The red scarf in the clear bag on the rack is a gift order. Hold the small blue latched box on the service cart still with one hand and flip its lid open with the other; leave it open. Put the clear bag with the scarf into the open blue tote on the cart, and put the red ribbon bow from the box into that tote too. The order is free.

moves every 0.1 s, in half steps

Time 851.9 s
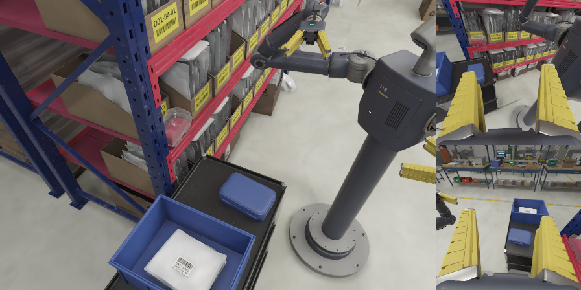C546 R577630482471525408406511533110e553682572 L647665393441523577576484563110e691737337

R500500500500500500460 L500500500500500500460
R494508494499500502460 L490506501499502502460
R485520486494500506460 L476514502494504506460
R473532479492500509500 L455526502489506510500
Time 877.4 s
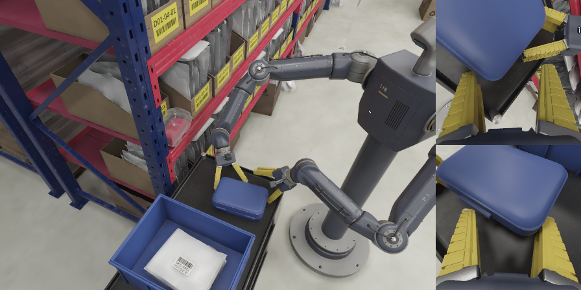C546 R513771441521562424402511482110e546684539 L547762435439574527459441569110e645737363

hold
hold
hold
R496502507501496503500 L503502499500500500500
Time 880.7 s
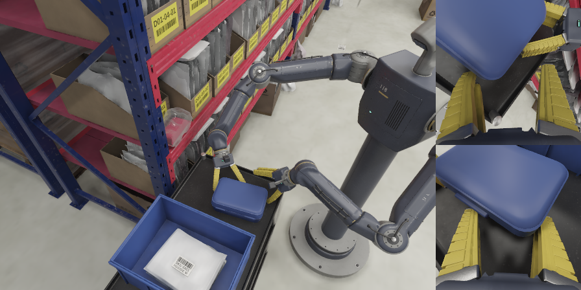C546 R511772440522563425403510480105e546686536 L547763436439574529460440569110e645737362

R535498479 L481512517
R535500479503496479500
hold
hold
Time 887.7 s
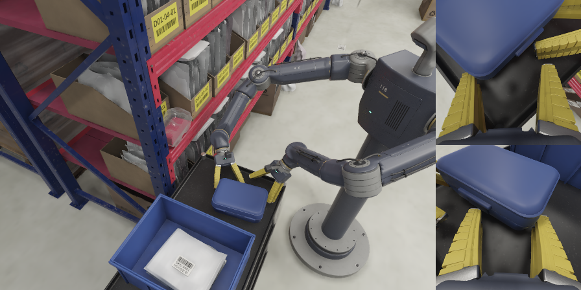C546 R510772442517551416402503482096e549695546 L545771437440578480452485586110e608678381

hold
hold
hold
hold
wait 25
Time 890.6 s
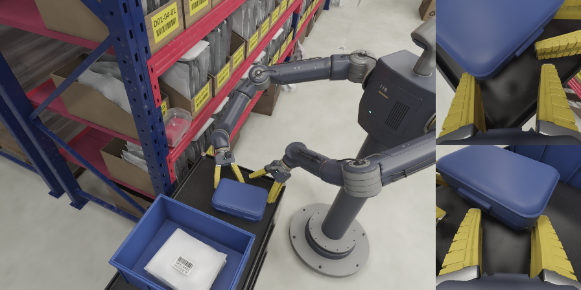C546 R510772442517551416402503482096e549695546 L545771437440578480451484586110e608678381

hold
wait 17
R536506477500494496500
R536504475500502493500 L478502510
R534504474500504493500
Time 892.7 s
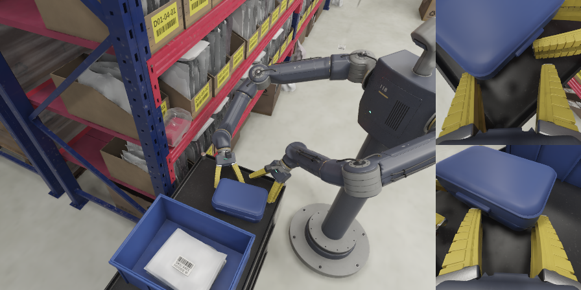C546 R511772441512550414401505489096e549695548 L545771437440578480452485586110e608678381

R534504474499504495500 L480502511503516502500
R533502475500500493500
R533500475500500488490 L479504516505516503500
R531500474501498487500
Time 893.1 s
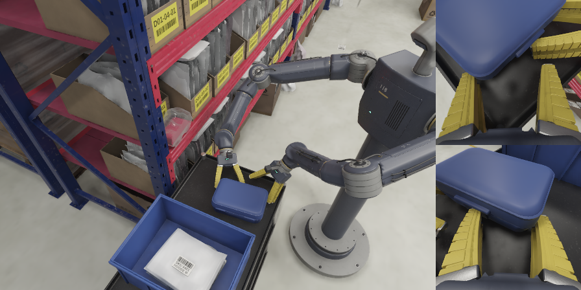C546 R511772440509550414400506493096e549696550 L545771436440578480451485586110e608678381

hold
L479504516
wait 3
R531498474500500484500 L479506516
R534498474499502481500 L479508516508516502500
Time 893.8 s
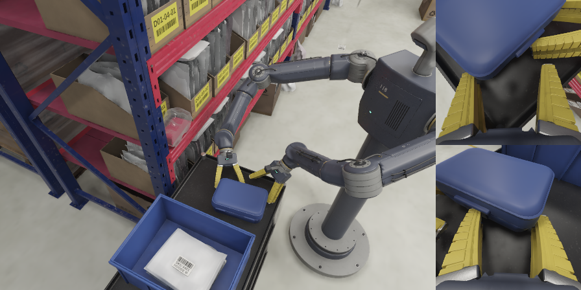C546 R511772440509550414400506493096e549696550 L545771436440578480451485586110e608678381

R533496471500502477500 L479510516510516503500
R533494471500502472500 L480514518510516503500
hold
L480514518
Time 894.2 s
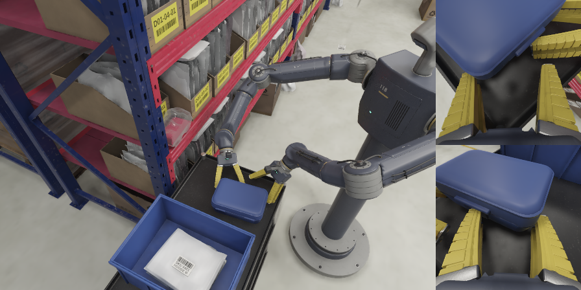C546 R511771440509550414401509494095e549696550 L545771436440578481452484586110e608679380

hold
L480512518510514503500
R535496472498500476500
R545492463499498467500 L474516522514520504500
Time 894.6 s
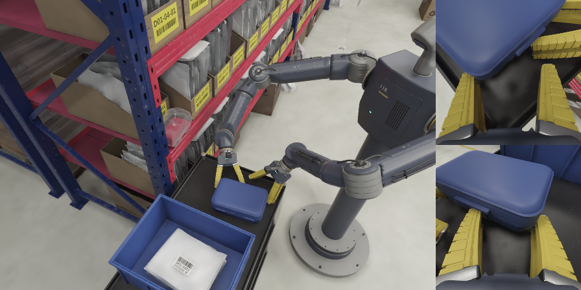C546 R511771440509549413401510495096e549696550 L545771436440578481452484586110e608679381

R555490458497498457500e494494459 L469518526516524505500
R557492457497496457500e494496459 L467518525515524506500
hold
R555496461 L468520527
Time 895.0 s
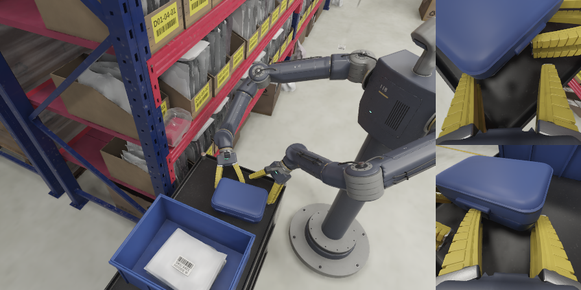C546 R511770440511548413401515496096e549694549 L545771436440578482452483586110e609679379

hold
R553498461499494469500 L469518526
R541498469500496477500 L475512523511520504500
R531498474499498481500 L481508517510516503500
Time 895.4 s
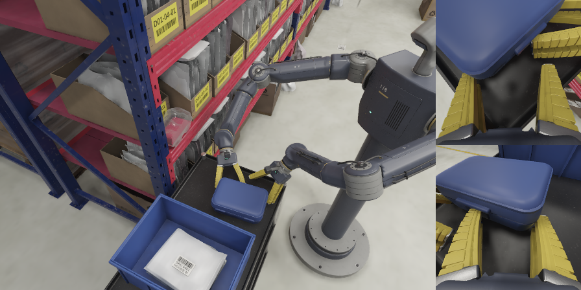C546 R512770440511548413401516497095e549694549 L545771436440578481452484586110e609679380

R528498477500498484500 L481508517510516503500
hold
L482510515
R528500477
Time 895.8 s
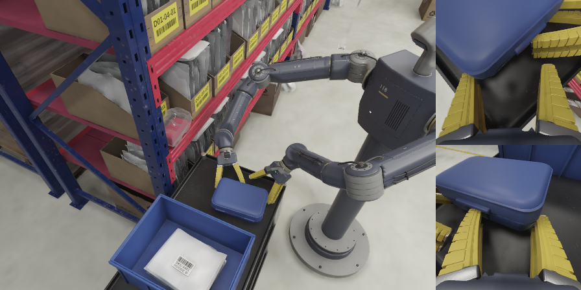C546 R512770440510548413401516497095e549694549 L545771436440578482452483586110e609679379

hold
R532498477499496481500 L480510514
R535498476499494478500 L479510513510514503500
L479512513
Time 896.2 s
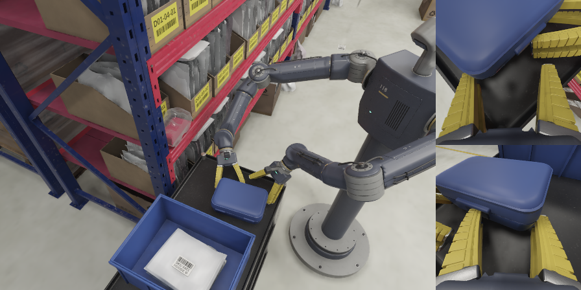C546 R511770439511548413401516497095e549694549 L545771436440578482452483586110e609679379

hold
R535498479
hold
R537498476500492477500 L478512515510516503500
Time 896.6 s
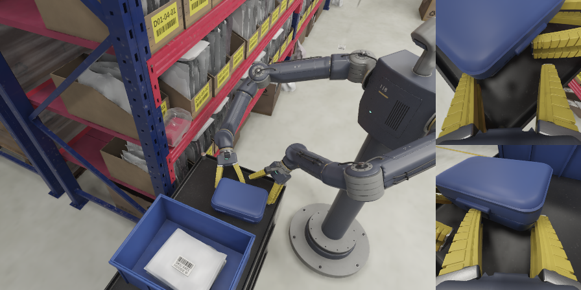C546 R512770440510548413401516497095e549694549 L545771435440578482452483586110e609679379

R550494466498492464500 L468516519513522505500
R562492457497490454500 L461522523518528506500
R567492456495488453500 L462522526518526506500e518538473
R564500458496488463490 L460516525e514532480
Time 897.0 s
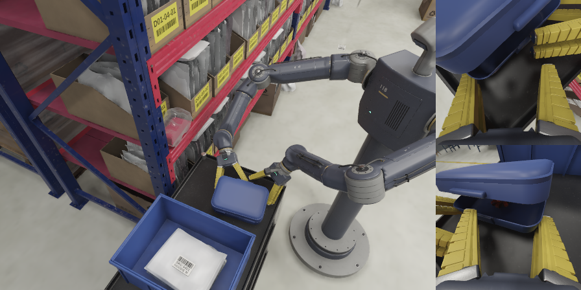C546 R514768437516545412405531498109e549694547 L545772436441579484452482586110e610681378

R490506508503500511474 L498500499500502500500
R487508511503498515500
hold
R504500493 L498504496
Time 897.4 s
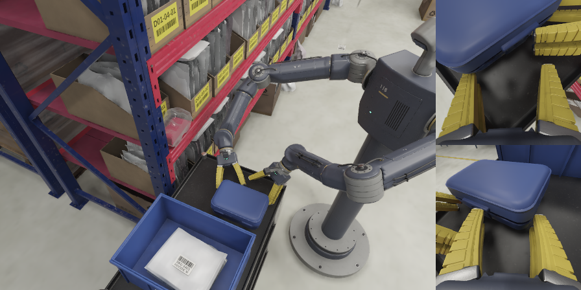C546 R512769438513546412403524498089e549694549 L545772435441579483451483586110e609681379

hold
hold
R500500500
R499500502500500500515 L502498501502502501500
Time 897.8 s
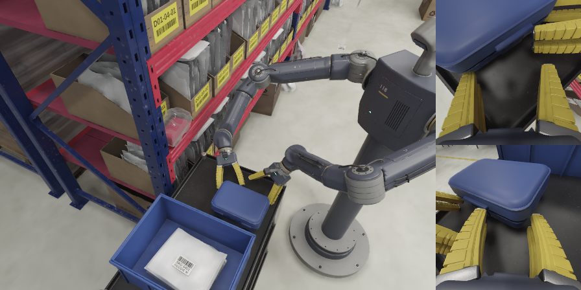C546 R512769439514546412403525498081e549694548 L545772435441579484453482587110e610681378

R499500506 L504490505506498501500
R499502509501498503500 L507476504512494503500
R502506508502496508500 L513464494520490505500
R501508503505494512500 L516456477526488506500
